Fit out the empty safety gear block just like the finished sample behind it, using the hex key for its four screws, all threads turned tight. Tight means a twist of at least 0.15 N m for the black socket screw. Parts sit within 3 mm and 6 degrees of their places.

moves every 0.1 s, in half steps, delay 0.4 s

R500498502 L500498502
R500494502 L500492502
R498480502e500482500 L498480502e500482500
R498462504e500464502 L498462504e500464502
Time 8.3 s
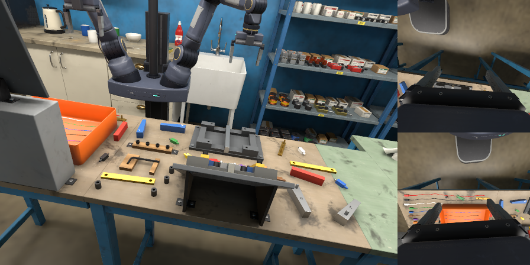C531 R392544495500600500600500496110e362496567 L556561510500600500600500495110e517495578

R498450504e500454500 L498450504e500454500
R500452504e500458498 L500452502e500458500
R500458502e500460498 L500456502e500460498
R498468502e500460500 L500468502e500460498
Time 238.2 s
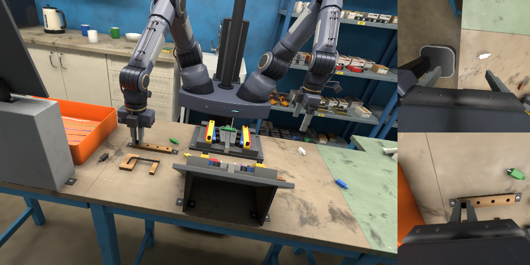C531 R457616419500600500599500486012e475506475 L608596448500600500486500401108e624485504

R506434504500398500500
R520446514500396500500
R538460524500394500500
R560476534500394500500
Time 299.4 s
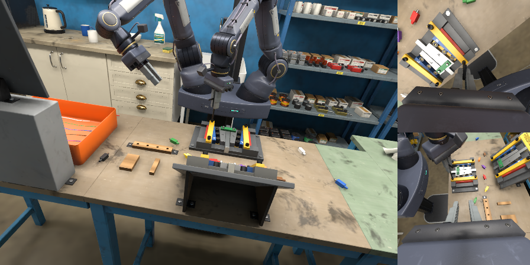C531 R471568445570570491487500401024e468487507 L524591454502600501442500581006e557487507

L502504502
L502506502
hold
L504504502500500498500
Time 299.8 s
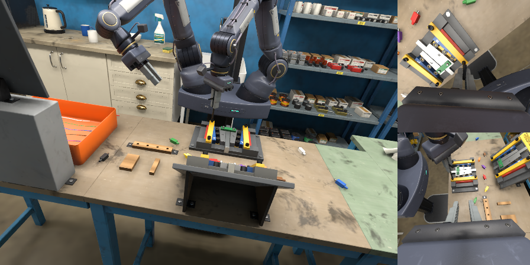C531 R471568445570570491487500401024e468487507 L523590454502600501442500581006e557487507

hold
hold
L504500502
L504496502
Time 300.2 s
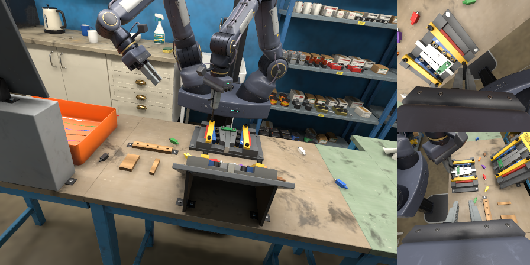C531 R471568445570570491487500401024e468486507 L523591454502600501442500581006e557487507

L504496504
hold
L504498504
L502500502
L502504502
L502506502
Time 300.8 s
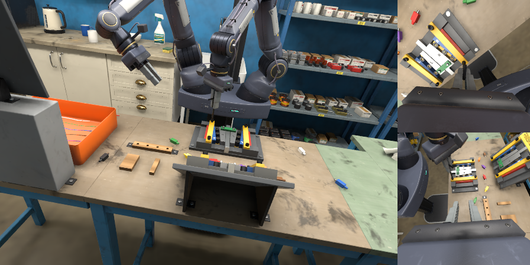C531 R471568445570570491487500401024e468487507 L523590454502600501442500581006e557487507

hold
hold
L502498502
L502492502
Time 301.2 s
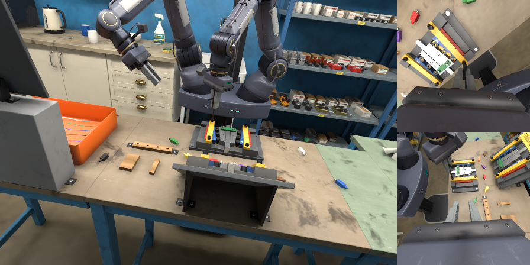C531 R471568445570570491487500401024e468486507 L524591454502600501442500581006e557487507

hold
hold
hold
L500500500
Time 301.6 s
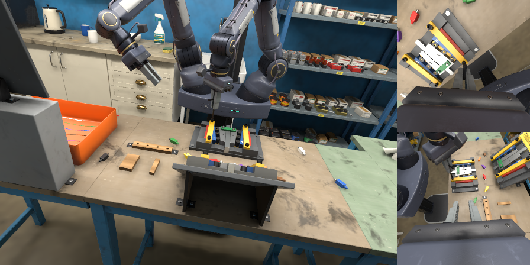C531 R471568445570570491487500401024e468487507 L524591454502600501442500581006e557487507

L500504500
L502506502
hold
L504504502
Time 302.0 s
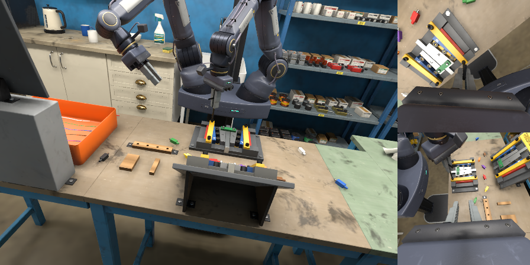C531 R471568445570570491487500401024e468487507 L523590454502600501442500581006e557487507

hold
hold
L504500502
L504496502
hold
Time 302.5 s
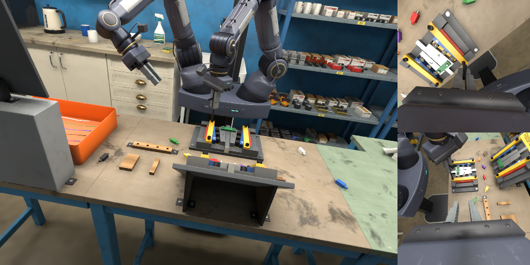C531 R471568445570570491487500401024e468487507 L523591454502600501442500581006e557487507

L506496502
hold
L504500500
L502504500
L502506502
hold
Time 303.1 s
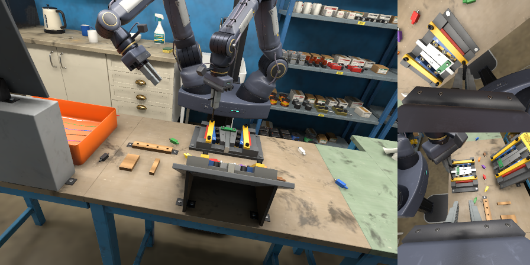C531 R471568445570570491487500401024e468487507 L524590454502600501442500581006e557487507

L502504502
hold
hold
L502500502
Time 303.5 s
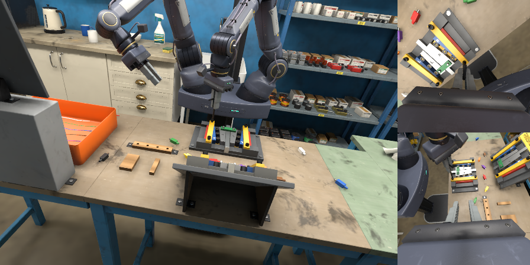C531 R471568445570570491487500401024e468486507 L524591454502600501442501581006e557487507

L502496502
hold
L500496502
hold
L502500502
L502504502
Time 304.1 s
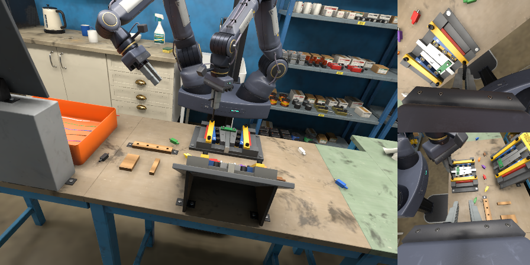C531 R471568445570570491487500401024e468487507 L524591454503600501442500581006e557487507

L502506502
hold
hold
L504500500
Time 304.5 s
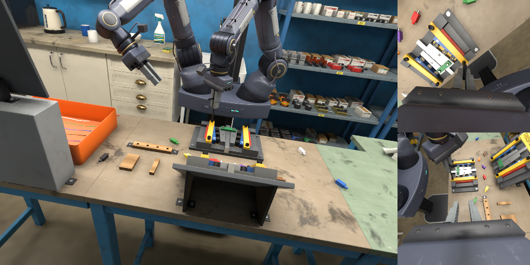C531 R471568445570570491487500401024e468487507 L524590454502600501442500581006e557487507

L504496502
L502494502500494500500
L502496504498488500500
L502498504498484500500e486504514
L502498504500486500500e482506516
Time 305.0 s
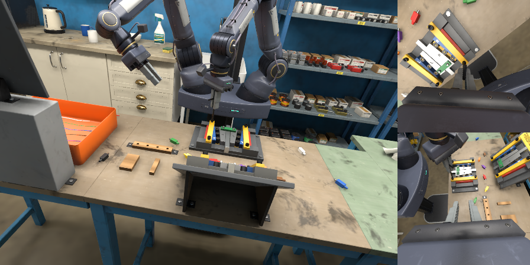C531 R471568445570570491487500401024e468487507 L524591454502600501442500581006e557487507

L500498504500488502500
L502500502500492502500e486506510
L504500502500496500500e482508512
L502502502e484508508
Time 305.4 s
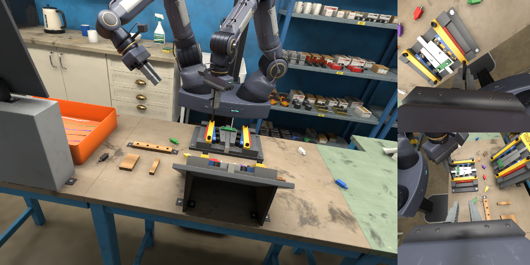C531 R471568445570570491487500401024e468487507 L524590454503600501434501575006e555487510

L500502502e490504502
L502504502e494504498
L504504502
hold
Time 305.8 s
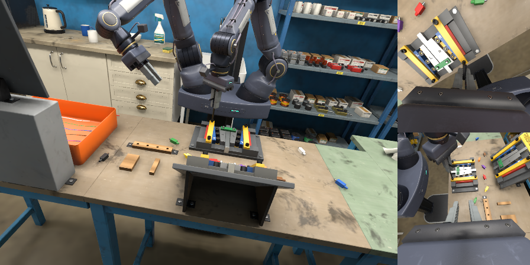C531 R471568445570570491487500401024e468487507 L524590454502600501431500572006e553488512

hold
L502500502
L502500502500508500500
L502500502500546500500
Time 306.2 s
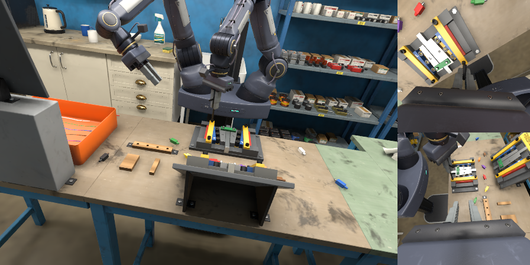C531 R471568445570570491487500401024e468487507 L524591454502600501431501572006e551489512

L502502500500588500500
L502500500500610500500
L502500500500612500500
L502500502500614502500
L502500502502612502500
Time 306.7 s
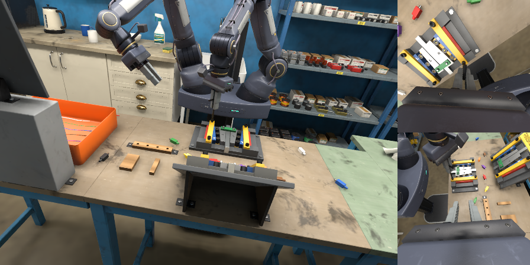C531 R471568445570570491487500401024e468487507 L524592454502600501442501581006e553488511

L502500502502612500500
L502500502500616500500
L502500502500616502500
L502500502502610500500
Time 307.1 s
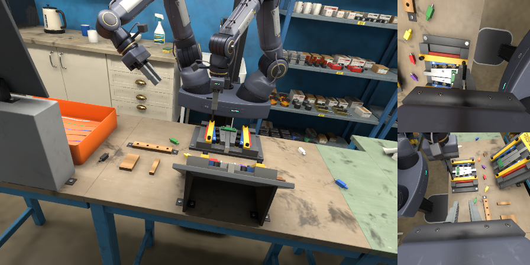C531 R471568445570570491487500401024e468487507 L524592454503600499521501598006e560486504

L502500502502612500500
L502500502500614500500
L502500504500614500500
L502500504500612500500
